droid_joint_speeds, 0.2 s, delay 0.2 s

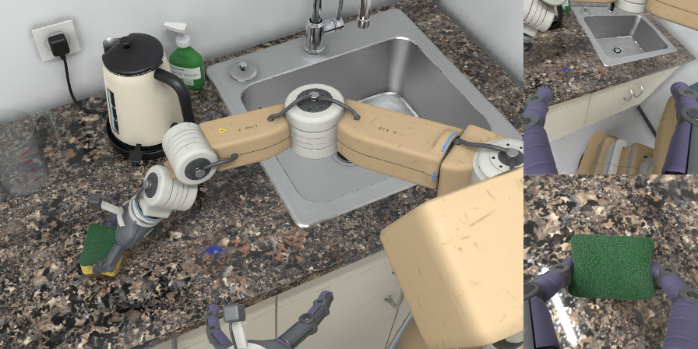R joints 84 16 -86 60 -52 -22 -162, 639 -141 956, 59 17 -79, 28 -96 0, 70, tips 0 -43 146, 0 43 147. L joints 86 30 -43 141 -69 -2 -127, 276 -11 1205, 15 -87 -48, -91 -31 27, 126, tips 0 75 146, 0 -74 147. Torso joints 531. Camera 142 339 1941, 23 -58 -78, -94 -35 -1

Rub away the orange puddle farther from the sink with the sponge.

[-0.05, -0.01, -0.03, -0.04, 0.08, 0.00, -0.04, 0.57, 0.000, 0.000, 0.000, 0.000, 0.007, 0.005, 0.00, 0.00, 0.00, 0.00, 0.00, 0.00, 0.00, 0.00, 0.000, 0.000, 0.000, 0.000, 0.000, 0.000, 0.000]
